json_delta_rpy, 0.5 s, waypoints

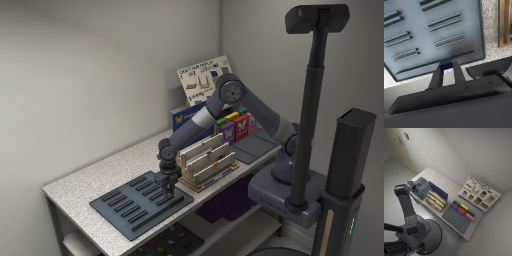R 387 411 887, 6 0 -100, -1 -100 0, 26. Base. Camera -543 1163 1821, 64 -62 -46, -70 -71 -2

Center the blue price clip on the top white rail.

{"arm": {"position": {"x": 38.5, "y": -168.5, "z": 66.6}, "rotation": {"roll": -0.5, "pitch": -4.8, "yaw": 0.2}, "grip": 0.18}, "base": {"forward": 0.0, "left": -0.1, "turn_left": 0.0}}
